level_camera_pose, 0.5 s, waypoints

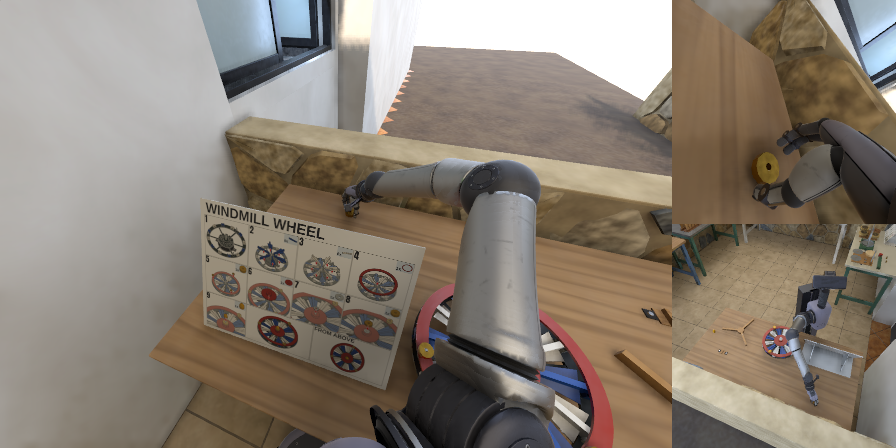R 50 511 570, -4 100 8, -42 -9 90, 50, tips 13 8 105, 20 71 106, 5 70 105, -8 34 55. Base. Head -26 46. Camera 540, 0 72 70, 100 0 0
R512628392496600508458491590050t500500500i500500500m500500500r500500500 B500500500 E500500

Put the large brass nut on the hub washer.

R512631393496600508458491590034t500506500i500490500m500490500r500500499
